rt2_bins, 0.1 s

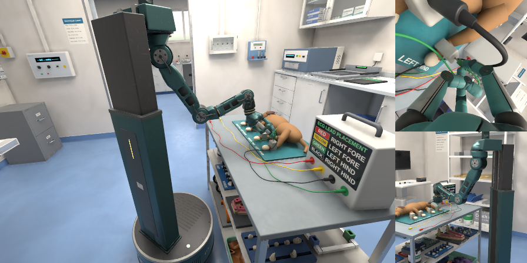R 340 -466 92, -9 -83 -55, -6 -55 83, 17, tips 0 29 104, 9 5 155, -9 5 154. Base. Camera -553 -673 518, 72 55 -42, 59 -81 -5

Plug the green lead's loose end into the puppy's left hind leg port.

0 128 128 127 128 128 128 231 128 128 128 128 128 128 128 128 128 128 128 128
